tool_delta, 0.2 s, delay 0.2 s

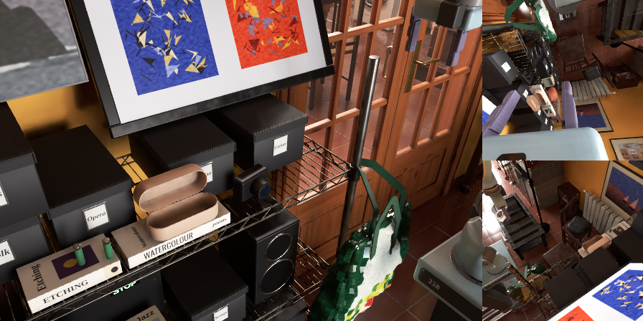R 348 273 703, 0 100 0, 57 0 -82, 72. Base. Camera 673, 0 56 83, 100 0 0

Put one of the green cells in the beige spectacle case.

R500500500 B518500500
